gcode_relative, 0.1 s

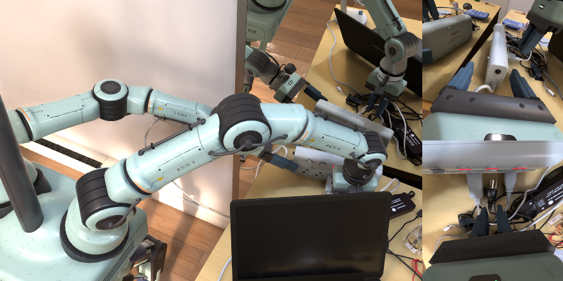R 276 -617 47, 7 2 -100, 32 -95 0, 21. L 357 -458 54, 16 -93 -34, -99 -17 0, 80. Camera -372 -586 973, 56 30 -77, 44 -90 -2

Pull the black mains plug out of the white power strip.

T1 G91 G1 X3.2 Y3.1 Z14.5 A0.5 B-0.5 C0.0 S20.9
T2 G91 G1 X-2.3 Y12.3 Z3.8
